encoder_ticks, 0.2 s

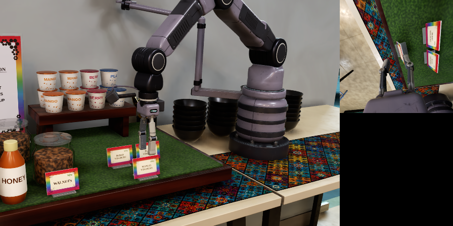R joints 28 58 72 2 49 16, 495 -257 898, 3 2 -100, -71 -70 -3, 34. Camera 1342 -11 1203, -94 -22 -25, -23 97 4
2367,2711,2870,2073,2600,2232,34

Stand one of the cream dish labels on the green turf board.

2408,2698,2932,2207,2537,2088,34
